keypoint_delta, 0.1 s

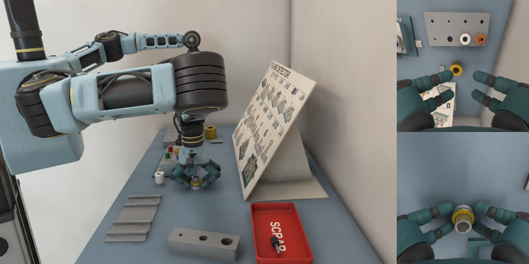R -37 426 799, 0 100 1, -100 0 8, 29, tips 19 -22 109, 19 23 109, -19 23 109, -19 -23 109. L -26 257 1233, 0 100 0, 1 0 100, 27, tips 18 22 109, 19 -22 109, -19 -22 109, -19 22 109. Base. Camera 423, -2 31 95, 100 8 0

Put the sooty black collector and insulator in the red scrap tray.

R500482500496501500505501499t500500500i500499500m500499500r500500500 L500500500500500505500500496t500500500i500501500m500500500r500500500 B500500500
